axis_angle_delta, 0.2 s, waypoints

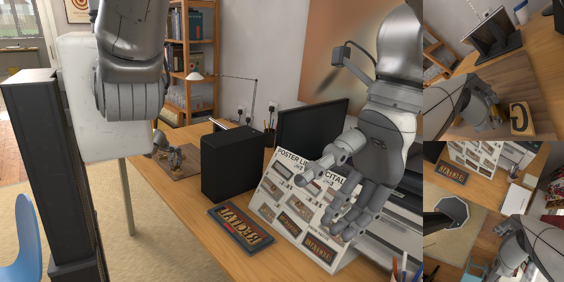R 278 -502 527, -79 1 -61, 61 0 -79, 104, tips 9 -10 133, 25 112 135, 7 113 135, -11 113 131. L 328 558 35, 3 2 -100, -78 -63 -4, 28, tips 15 -27 135, 26 -69 136, 7 -73 135, -11 -43 71. Base. Camera 30 -735 750, 34 85 -40, 93 -37 0

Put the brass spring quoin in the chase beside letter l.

right position: 0.0 0.0 0.0; rotation: 0.38 -0.92 0.06 0.4; thumb: 0.0 0.0 0.0; index: 0.0 0.0 0.0; middle: 0.0 0.0 0.0; ring: 0.0 0.0 0.0
left position: -0.1 0.0 1.0; rotation: 0.06 -0.19 0.98 0.8; gripper: 1.0; thumb: 0.1 -1.2 -0.2; index: -0.1 0.3 -0.1; middle: 0.0 0.6 -0.1; ring: 0.0 0.0 -0.3
base: 0.0 -0.1 0.0
